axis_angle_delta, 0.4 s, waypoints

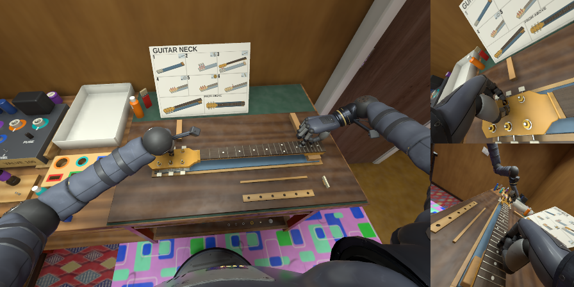R 468 -397 930, -7 34 -94, 9 94 33, 0, tips 21 44 80, 17 50 125, 6 43 75, -10 40 66, -22 39 60. L 525 93 922, 0 -1 -100, -98 -20 0, 5, tips 16 -32 124, 16 -60 124, 6 -45 63, -10 -43 56, -22 -42 51. Base. Head -9 54. Camera 121 -11 1493, 58 -9 -81, -16 -99 0

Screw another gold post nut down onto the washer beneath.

right position: 0.0 0.0 -0.3; rotation: -0.26 0.97 -0.06 0.2; gripper: 0.0; thumb: 0.0 0.0 0.0; index: -0.3 0.5 0.1; middle: 0.0 0.0 0.0; ring: 0.0 0.0 0.0; little: -0.1 0.0 0.0
left position: 0.0 0.0 -0.1; rotation: 0.02 0.00 1.00 28.9; gripper: 0.0; thumb: 0.1 -1.2 -0.3; index: 0.1 0.8 -0.2; middle: 0.0 0.1 0.6; ring: 0.0 0.2 0.5; little: 0.1 0.2 0.5
base: 0.0 0.0 0.0
